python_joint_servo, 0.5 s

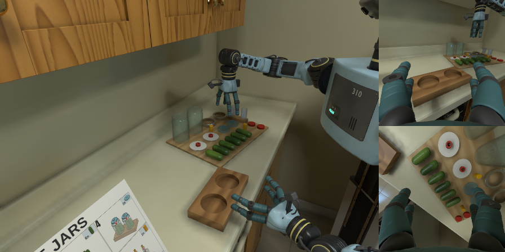R joints 60 72 -46 115 -93 107 -67, 417 -331 213, 0 -1 -100, 28 -96 1, 112, tips 19 -66 131, 19 66 131, -19 66 131, -19 -66 131. L joints -4 73 -39 121 22 27 114, 406 129 137, 53 -85 0, -85 -53 0, 112, tips 19 66 131, 19 -66 131, -19 -66 131, -19 66 131. Torso joints 808. Base. Camera 576 637 622, 1 -89 -46, -100 0 -3
right.servo_j([1.043, 1.256, -0.808, 2.001, -1.615, 1.869, -1.177])
right.gripper.move(0.112)
right.move_thumb(0.019, -0.066, 0.131)
right.move_index(0.019, 0.066, 0.131)
right.move_middle(-0.019, 0.066, 0.131)
right.move_ring(-0.019, -0.066, 0.131)
left.servo_j([-0.077, 1.271, -0.689, 2.111, 0.392, 0.474, 1.992])
left.gripper.move(0.112)
left.move_thumb(0.019, 0.066, 0.131)
left.move_index(0.019, -0.066, 0.131)
left.move_middle(-0.019, -0.066, 0.131)
left.move_ring(-0.019, 0.066, 0.131)
torso.move(0.808)
base.move(0.000, 0.000, 0.000)

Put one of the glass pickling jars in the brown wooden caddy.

right.servo_j([1.102, 1.100, -0.836, 1.699, -1.769, 1.815, -1.385])
right.gripper.move(0.103)
right.move_thumb(0.019, -0.059, 0.131)
right.move_index(0.019, 0.059, 0.131)
right.move_middle(-0.019, 0.059, 0.131)
right.move_ring(-0.019, -0.060, 0.131)
